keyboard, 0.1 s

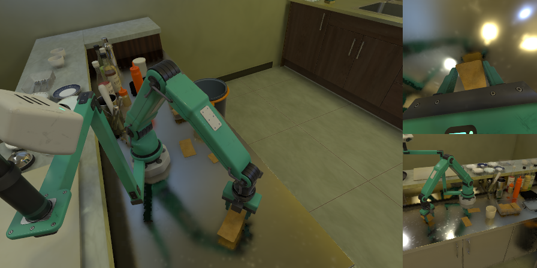R 66 709 383, -9 99 7, 87 11 -47, 59. Camera 1571, -6 67 74, 100 8 0

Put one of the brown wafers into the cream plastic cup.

> a8 r11 w26 i2 q6 j2 x2
